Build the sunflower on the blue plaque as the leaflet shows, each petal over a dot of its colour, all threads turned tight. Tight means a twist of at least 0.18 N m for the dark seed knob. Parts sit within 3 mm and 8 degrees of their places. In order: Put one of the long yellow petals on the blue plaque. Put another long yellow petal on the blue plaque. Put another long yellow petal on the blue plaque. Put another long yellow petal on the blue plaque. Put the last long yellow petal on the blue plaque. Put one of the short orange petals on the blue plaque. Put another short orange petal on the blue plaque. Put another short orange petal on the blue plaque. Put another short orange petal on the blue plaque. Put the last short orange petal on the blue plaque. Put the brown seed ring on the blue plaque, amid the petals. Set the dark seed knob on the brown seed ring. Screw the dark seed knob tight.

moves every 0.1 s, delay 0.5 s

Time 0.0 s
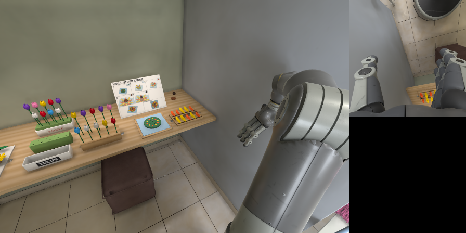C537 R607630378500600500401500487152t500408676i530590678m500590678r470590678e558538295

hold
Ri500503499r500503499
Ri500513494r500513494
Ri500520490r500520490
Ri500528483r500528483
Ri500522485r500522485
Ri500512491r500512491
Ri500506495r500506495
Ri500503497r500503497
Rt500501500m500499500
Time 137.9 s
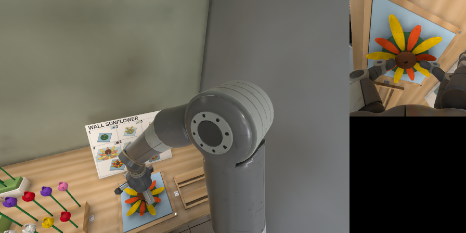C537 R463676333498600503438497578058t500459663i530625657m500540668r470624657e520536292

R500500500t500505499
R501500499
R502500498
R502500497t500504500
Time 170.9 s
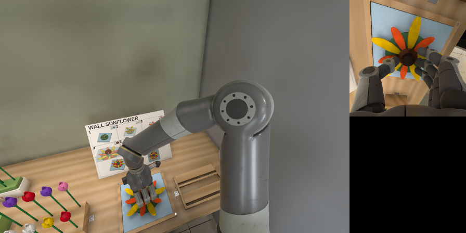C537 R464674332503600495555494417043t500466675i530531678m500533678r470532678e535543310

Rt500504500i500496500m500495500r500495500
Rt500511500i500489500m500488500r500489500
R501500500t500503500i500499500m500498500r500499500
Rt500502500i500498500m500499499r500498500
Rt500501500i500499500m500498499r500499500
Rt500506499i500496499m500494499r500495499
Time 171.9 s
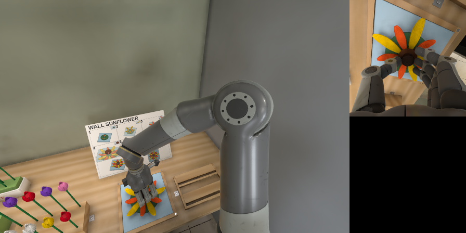C537 R464674332503600495559494420033t500471676i530527678m500528678r470527678e535543311

R500500500500504500500r500498500
R501500500500518500500t500510497m500490498
R501500500500534500500t500510497i500499500
R502500500500546500500r500499500
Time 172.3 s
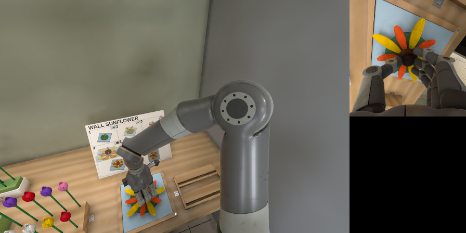C537 R464674332503600495559494420030t500474675i530521677m500527678r470521677e535543311

R502500499500553500500
R502500499500555499500
R502500499500555499500i500499500m500489497
R502500498500555500500
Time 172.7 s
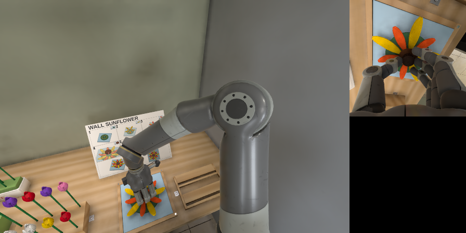C537 R464674332503600495549494413029t500474675i530518677m500527678r470518677e535543310

R502500498501554500500
R502500498500552500500
R502500498500551500500
R501501498500549500500
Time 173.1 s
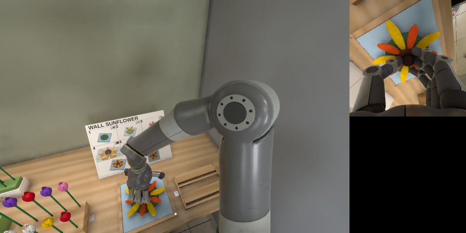C537 R464674332499600494476494403029t500474675i530518677m500527679r470517677e532539304

R501500497500548500500
R500500498500547499500m500487497r500499500
R500501498500545499500
R500501498500544500500
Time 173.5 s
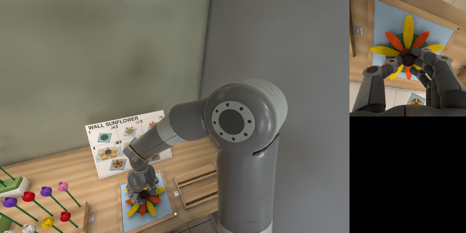C537 R465674332495600497413494452029t500475675i530517677m500527679r470517677e528536296

R500500498500544500500
R499500498500545500500
R499501499500544500500i500499500m500486496
R499501499500544499500
